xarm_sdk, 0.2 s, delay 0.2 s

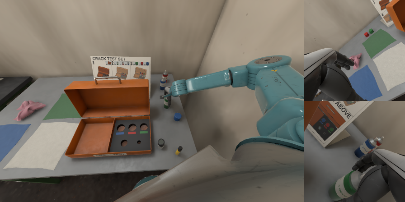R 492 -330 895, 0 0 -100, 94 -34 0, 75, tips 15 2 125, 21 92 126, 4 92 125. L 426 583 1193, 0 0 -100, -97 26 0, 96, tips 15 12 123, 21 -106 124, 4 -106 125. Base. Head -26 49. Camera 124 -34 1406, 60 -29 -75, -43 -90 0
right.set_servo_cartesian([492.3, -330.1, 895.4, 179.8, 0.1, 70.4])
right.set_gripper_position(664)
right.move_thumb(15.2, 1.8, 124.7)
right.move_index(21.1, 91.8, 125.7)
right.move_middle(4.1, 91.7, 125.3)
left.set_servo_cartesian([425.8, 583.2, 1192.8, 179.9, 0.1, -105.0])
left.set_gripper_position(850)
left.move_thumb(15.2, 12.0, 123.1)
left.move_index(21.2, -105.7, 124.2)
left.move_middle(4.1, -106.2, 125.3)
base.move(0.0, 0.0, 0.0)
head.move(-25.8, 48.6)

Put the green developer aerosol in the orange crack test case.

right.set_servo_cartesian([492.5, -330.1, 895.8, 179.8, 0.1, 70.4])
right.set_gripper_position(583)
right.move_thumb(15.3, 5.9, 124.7)
right.move_index(21.1, 86.8, 125.7)
right.move_middle(4.2, 84.4, 125.3)
left.set_servo_cartesian([425.5, 583.1, 1192.8, 179.8, 0.1, -105.0])
